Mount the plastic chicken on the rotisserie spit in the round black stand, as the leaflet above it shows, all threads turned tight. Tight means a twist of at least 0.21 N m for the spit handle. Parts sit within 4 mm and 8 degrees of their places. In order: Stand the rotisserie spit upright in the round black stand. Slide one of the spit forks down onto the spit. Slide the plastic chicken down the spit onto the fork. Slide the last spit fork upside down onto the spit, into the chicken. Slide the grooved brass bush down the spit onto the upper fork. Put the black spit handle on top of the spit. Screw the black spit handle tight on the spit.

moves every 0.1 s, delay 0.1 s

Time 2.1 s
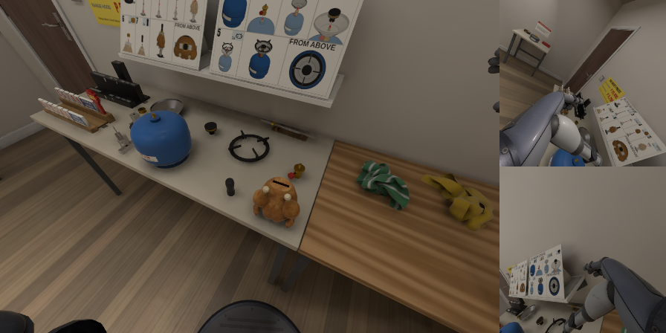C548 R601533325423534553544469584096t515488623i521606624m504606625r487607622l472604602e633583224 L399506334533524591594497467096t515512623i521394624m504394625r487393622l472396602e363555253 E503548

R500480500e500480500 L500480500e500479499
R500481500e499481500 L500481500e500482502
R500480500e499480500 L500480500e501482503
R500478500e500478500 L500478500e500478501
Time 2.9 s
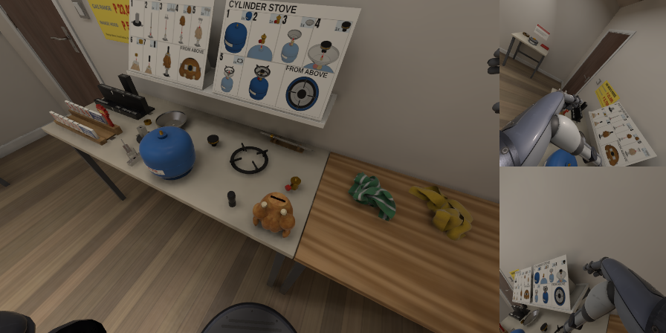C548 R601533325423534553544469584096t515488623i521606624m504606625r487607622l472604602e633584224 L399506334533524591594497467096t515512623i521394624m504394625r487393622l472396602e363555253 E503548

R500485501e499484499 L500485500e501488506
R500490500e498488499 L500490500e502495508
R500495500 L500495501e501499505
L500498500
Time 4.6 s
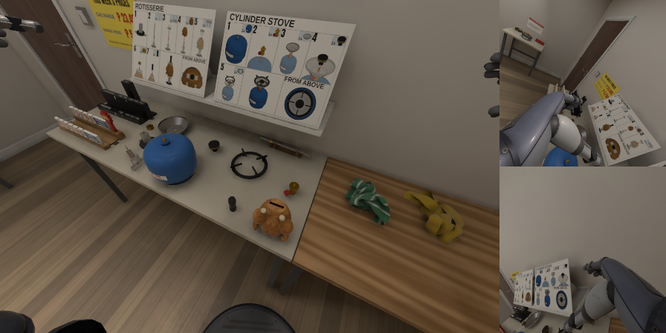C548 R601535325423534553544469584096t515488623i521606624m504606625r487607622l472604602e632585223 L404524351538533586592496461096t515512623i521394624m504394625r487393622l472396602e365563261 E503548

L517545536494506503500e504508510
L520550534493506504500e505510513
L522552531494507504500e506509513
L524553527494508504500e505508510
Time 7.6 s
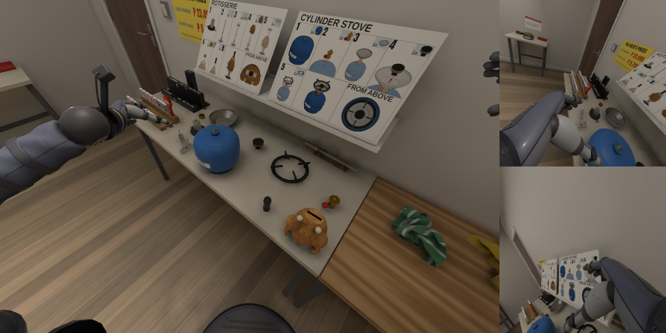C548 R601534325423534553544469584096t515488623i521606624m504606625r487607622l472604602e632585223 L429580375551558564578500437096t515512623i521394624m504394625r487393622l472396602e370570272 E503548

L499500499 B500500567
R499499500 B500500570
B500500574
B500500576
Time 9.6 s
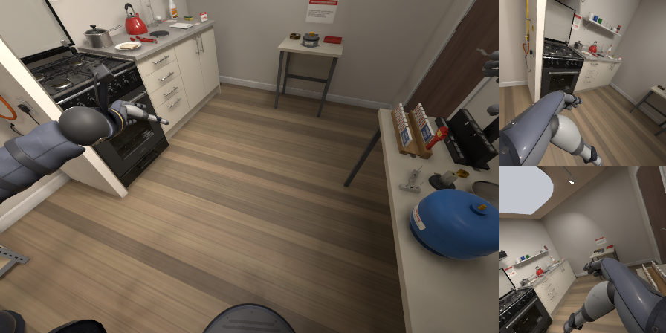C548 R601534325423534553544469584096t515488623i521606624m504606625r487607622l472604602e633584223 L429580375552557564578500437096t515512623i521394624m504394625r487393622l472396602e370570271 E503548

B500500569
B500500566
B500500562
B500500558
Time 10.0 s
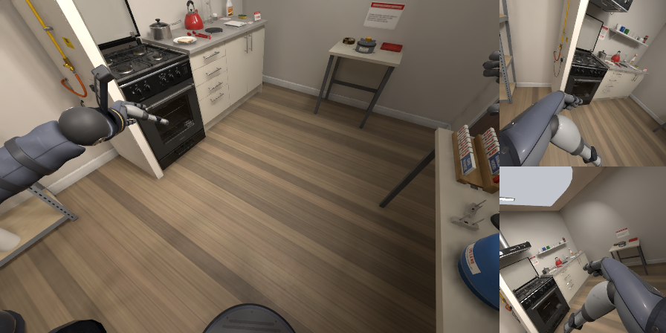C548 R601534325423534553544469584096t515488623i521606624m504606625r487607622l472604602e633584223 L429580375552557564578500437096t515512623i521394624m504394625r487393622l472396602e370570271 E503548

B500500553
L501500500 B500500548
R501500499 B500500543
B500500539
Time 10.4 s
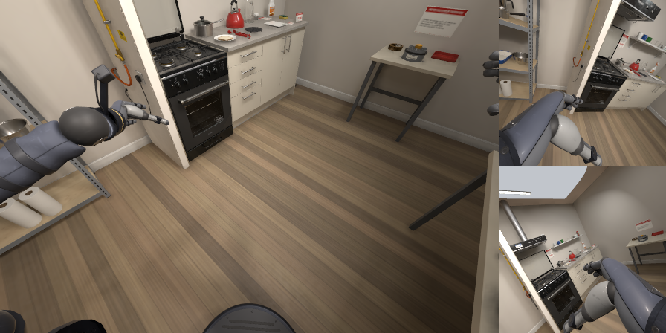C548 R601534325423534553544469584096t515488623i521606624m504606625r487607622l472604602e633584223 L430580375552557564578500437096t515512623i521394624m504394625r487393622l472396602e370570272 E503548

B500500534
B500500528
B500500523
L501500501 B500500517
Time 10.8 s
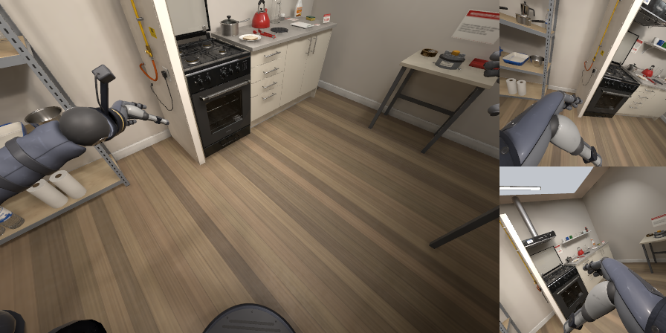C548 R601534325423534553544469584096t515488623i521606624m504606625r487607622l472604602e633585223 L430580375552557564578500437096t515512623i521394624m504394625r487393622l472396602e370570272 E503548

R501500499 L502500501 B500500512
hold
B501500500
B504500494
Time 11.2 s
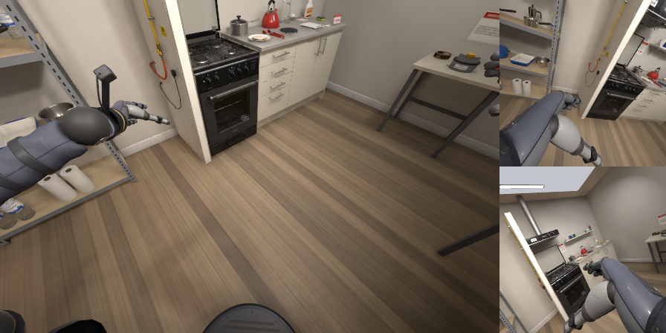C548 R601534325423534553544469584096t515488623i521606624m504606625r487607622l472604602e633585223 L430580375551557564578500437096t515512623i521394624m504394625r487393622l472396602e371571272 E503548

B509500488
L500500501 B514500481
B518500476
R501501501 L501501502 B522499470
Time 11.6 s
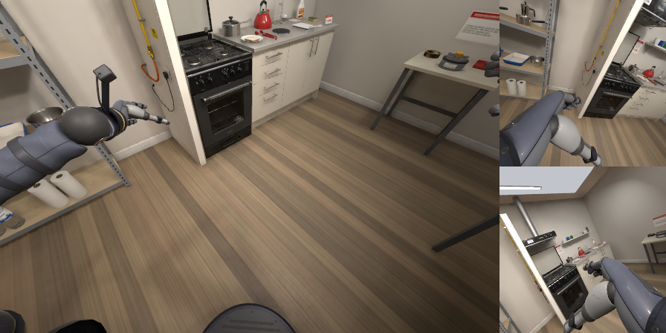C548 R601534325423534553544469584096t515488623i521606624m504606625r487607622l472604602e633585223 L430580375552557564578500437096t515512623i521394624m504394625r487393622l472396602e371571272 E503548

L501500501 B526499465
B531499460
L501500501 B535499456
R501501502 B538498450
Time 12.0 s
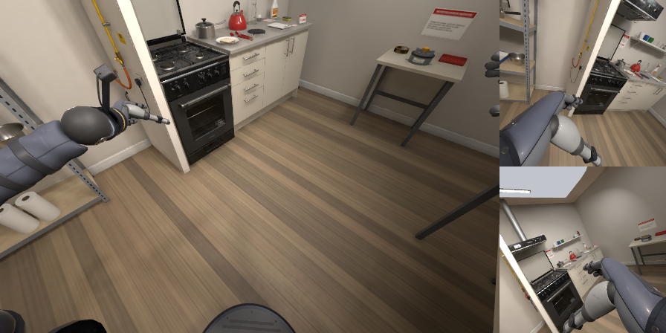C548 R601534325423534553544469584096t515488623i521606624m504606625r487607622l472604602e633585224 L430580376551557564578500437096t515512623i521394624m504394625r487393622l472396602e371571273 E503548

B542498445
R502500499 B545498442
B548497438
L501500501500501500500 B551497432
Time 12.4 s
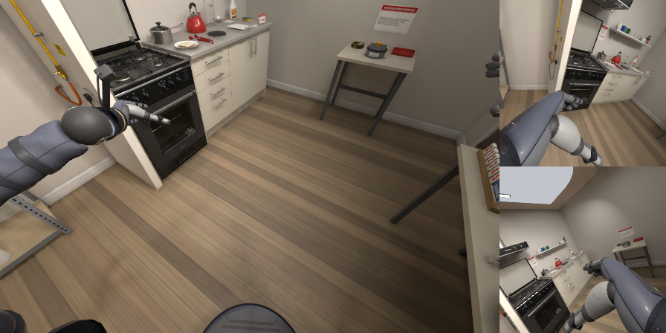C548 R601534324423534553544469584096t515488623i521606624m504606625r487607622l472604602e633585223 L430580375552557564578500437096t515512623i521394624m504394625r487393622l472396602e371571272 E503548

B554496430
B557496427
B559496424
L502500500 B561496423
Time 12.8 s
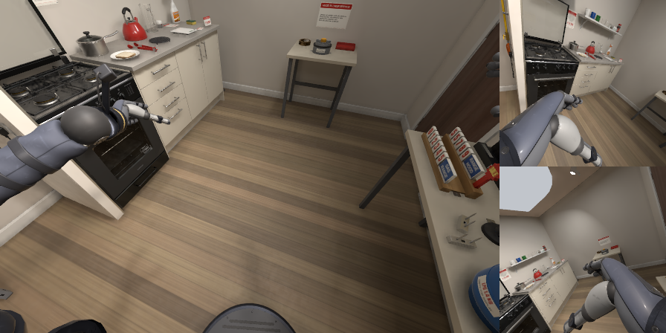C548 R601534324423534553544469584096t515488623i521606624m504606625r487607622l472604602e633585223 L430580376552557563577500436096t515512623i521394624m504394625r487393622l472396602e371571272 E503548

B562495420
B563495417
B564495416
B566494416
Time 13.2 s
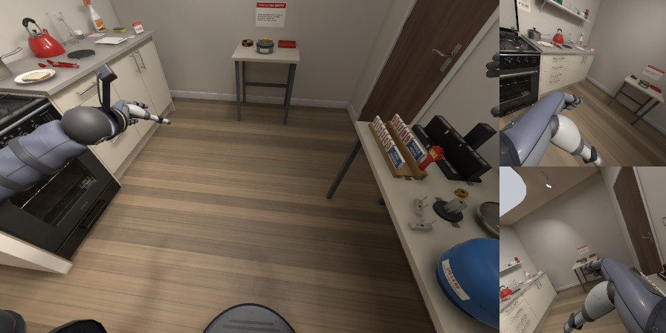C548 R601534324423534553544469584096t515488623i521606624m504606625r487607622l472604602e633585223 L431580376552557563577500436096t515512623i521394624m504394625r487393622l472396602e371571272 E503548

B566494415
B566494416
B566494417
B565494417
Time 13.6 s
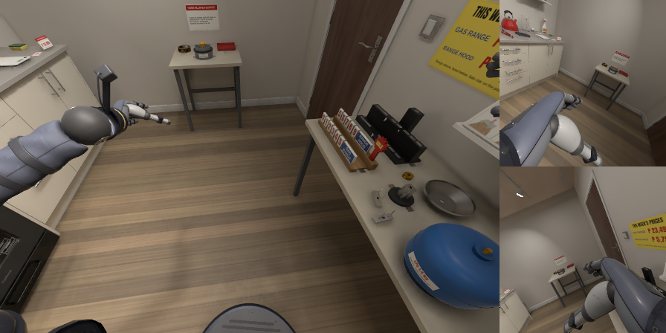C548 R601534324423534553544469584096t515488623i521606624m504606625r487607622l472604602e633585223 L431580375552557563577500436096t515512623i521394624m504394625r487393622l472396602e371571272 E503548

R502500499 B564494418
B563495420
B562495422
B560495423
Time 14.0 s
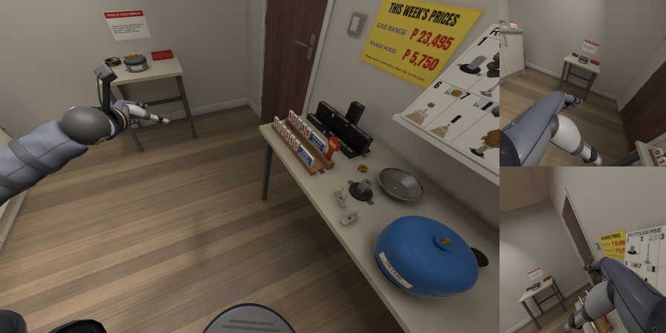C548 R602534324423534553544469584096t515488623i521606624m504606625r487607622l472604602e633585223 L431580375552558563577500436096t515512623i521394624m504394625r487393622l472396602e371571272 E503548

B558495424
B556495429
R501500499 B554496433
L500499499 B551496437
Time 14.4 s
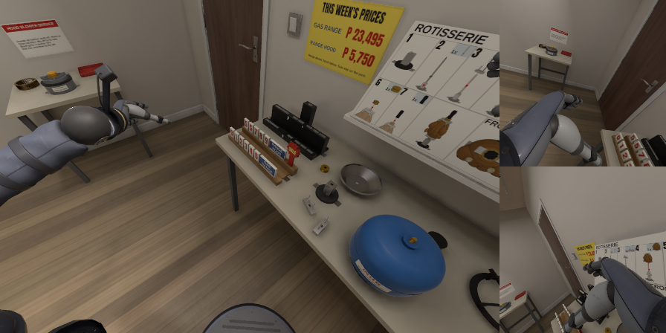C548 R602534324423534553544469584096t515488623i521606624m504606625r487607622l472604602e632585223 L431580375552558563577500436096t515512623i521394624m504394625r487393622l472396602e371571272 E503548

B547496441
B544497445
B541497452
R500500499 B537498456
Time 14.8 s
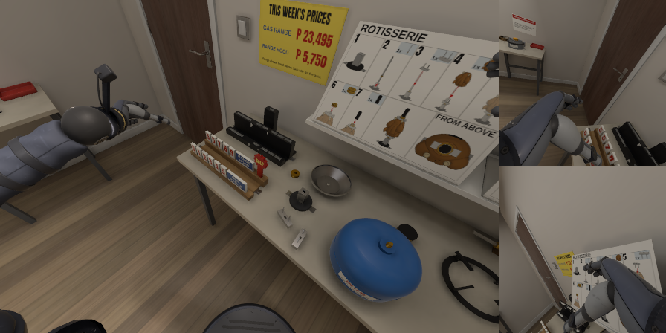C548 R602534324423534553544469584096t515488623i521606624m504606625r487607622l472604602e632585223 L430580375552558563577500437096t515512623i521394624m504394625r487393622l472396602e371571272 E503548

R499500500 L499500499 B533498461
B530498467
B526499472
R500499499 B521499479
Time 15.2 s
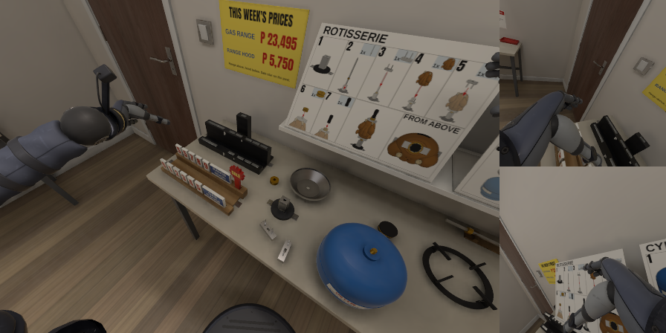C548 R601534325423534553544469584096t515488623i521606624m504606625r487607622l472604602e632585223 L430580375552558563577500437096t515512623i521394624m504394625r487393622l472396602e370571272 E503548

B517499483
R498499499 L498499498 B513499486
B508499492
L499499499500499500500 B503499496
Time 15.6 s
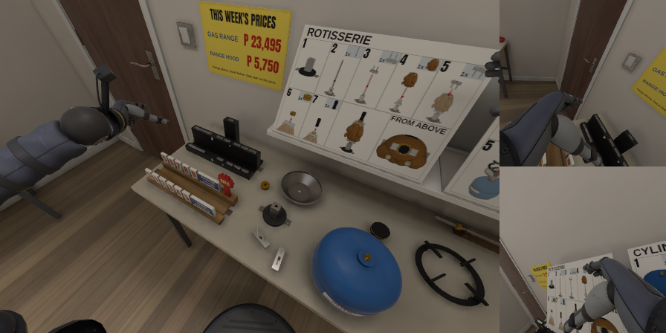C548 R601535325423534553544469584096t515488623i521606624m504606625r487607622l472604602e632585223 L430580375552558563577500437096t515512623i521394624m504394625r487393622l472396602e370571271 E503548

hold
L500499498
hold
hold
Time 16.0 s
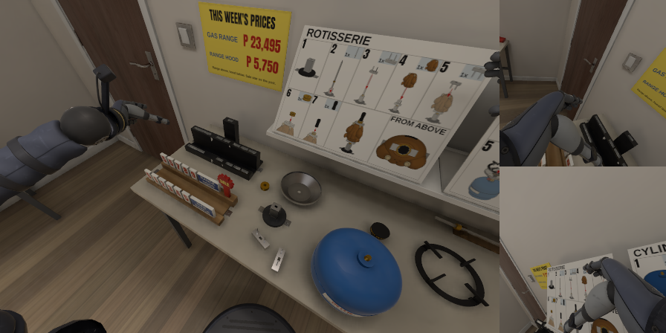C548 R601534325423534553544469584096t515488623i521606624m504606625r487607622l472604602e633585223 L430580375552557564578500437096t515512623i521394624m504394625r487393622l472396602e371571272 E503548

hold
hold
hold
B500500500
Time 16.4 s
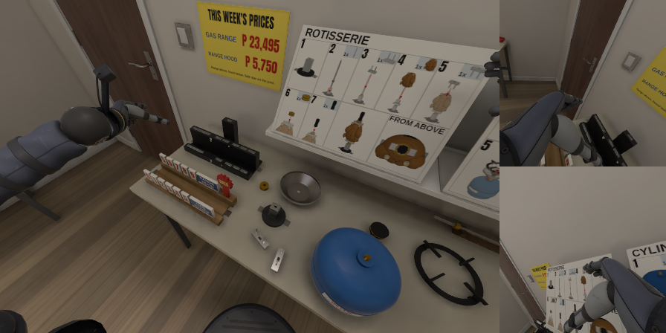C548 R601534325423534553544469584096t515488623i521606624m504606625r487607622l472604602e633585223 L430580375551558564578500437096t515512623i521394624m504394625r487393622l472396602e370571272 E503548

E489501
E465503
E432506
E399509
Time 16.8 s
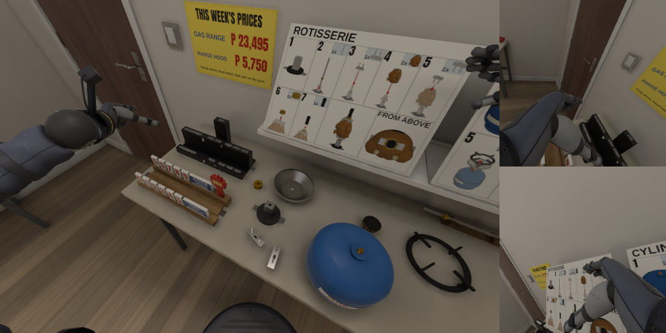C548 R589534336417534544534469589096t515488623i521606624m504606625r487607622l472604602e632585239 L413580366543558569585500447096t515512623i521394624m504394625r487393622l472396602e366571256 E497548

E374511
E362513
E363513
E378511
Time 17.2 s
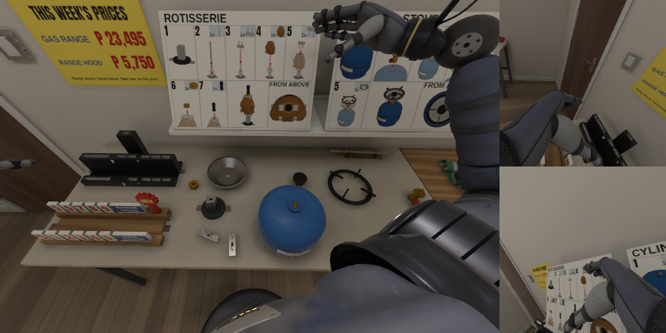C551 R520533368406534493482469593096t515488623i521606624m504606625r487607622l472604602e608584309 L355579300500558582600500500096t515512623i521394624m504394625r487393622l472396602e373570182 E465551

E405508
E441505
hold
hold
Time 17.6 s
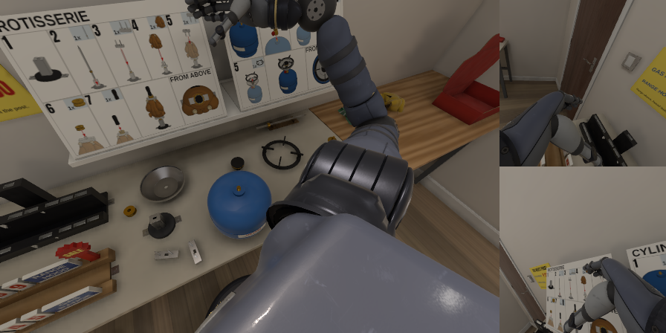C553 R474533367414534463453469583096t515488623i521606624m504606625r487607622l472604602e577583340 L340578250474558578595500532096t515512623i521394624m504394625r487393622l472396602e396569144 E446553

hold
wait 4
Rr500499500
Ri501500500m501500500r500482501l500495503
Ri502500500r501452490l503467506
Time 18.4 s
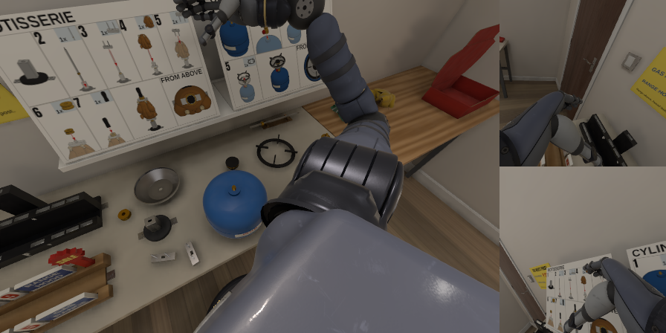C553 R473533367414534462452469582096t515488623i521606624m504606625r487602622l472603603e576583340 L340578248473558577594500533096t515512623i521394624m504394625r487393622l472396602e397569143 E445553

Ri502500500m502500500r502438461l507440489
Rr502456449l507442460
Rr501482461l502470454
Rr501498480l500494469
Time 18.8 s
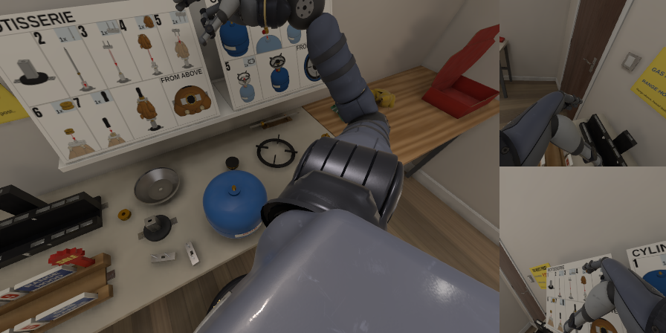C553 R473533367414534462452469582096t515488623i523606624m506606625r489541574l478537571e576583340 L340578248473558577594500533096t515512623i521394624m504394625r487393622l472396602e397569143 E445553

Rl501502489
R501501500i501499501r500500495l501501496
R507508498501501499500t500502501m500498500r500500498
R515518496503503497500t500503501i500496501m500497500l500500499
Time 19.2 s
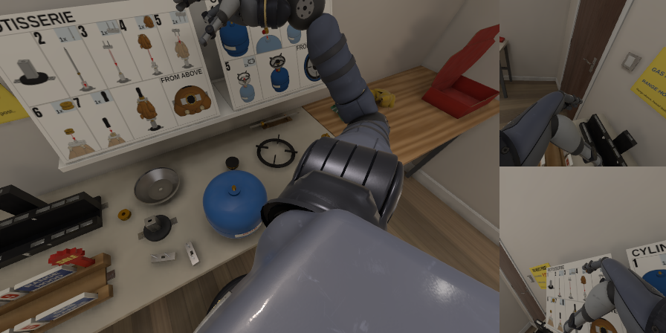C553 R474534367414535463452469582096t515488623i524604625m506606625r490540566l479539560e576585339 L340578248473558577594500533096t515512623i521394624m504394625r487393622l472396602e397569143 E445553

R522527495505504496500t500509503i500497501m500495501r500500499l500500499
R527532494506504495500t500505501m500498500l501500500
R529535493506504495500t500507501m500498500
R529536493506505494500t500517502i500494501m500492500r500500498l500500498
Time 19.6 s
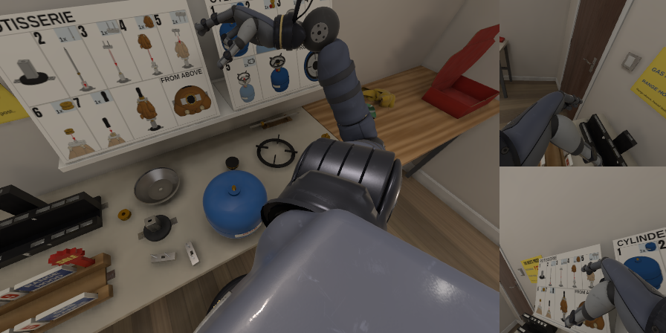C553 R485548365414543472455466583091t515496625i524601626m506602626r490540566l479539559e577599328 L340578248473558577594500533096t515512623i521394624m504394625r487393622l472396602e397569143 E445553

R528536494506505494500t500501500i500499500m500496500r500500501l500499500
R528535494506505494500t500500499i500497499m500496500r500500501l500500501e506523460
R527535495506505495500t500497499i500504499m500499500r500500501l500500501e505521458
R527536496506504494500t500513501i500499500m500492500r500501498l500501498
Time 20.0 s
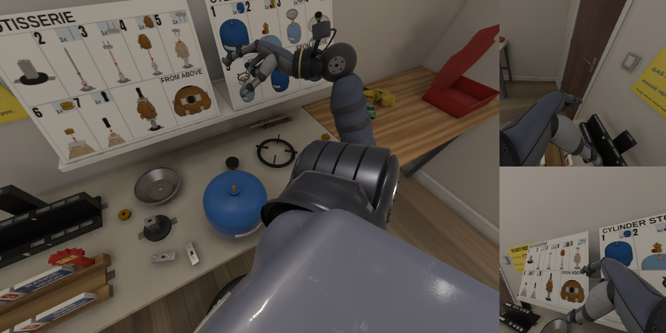C553 R497564362416552483459462583081t515500625i524596627m506597626r490540566l479539560e579610310 L340578248473558577594500533096t515512623i521394624m504394625r487393622l472396602e397569143 E445553

R527536497505504494500t500502500i500500499m500496500r500501500l501500500
R526535498505505494500t500499499i500493499m500496500r500500501l500500501
R525535499506505494500t500495498i500494498m500497499
R524535500506505494500t500499499i500492499m500495500
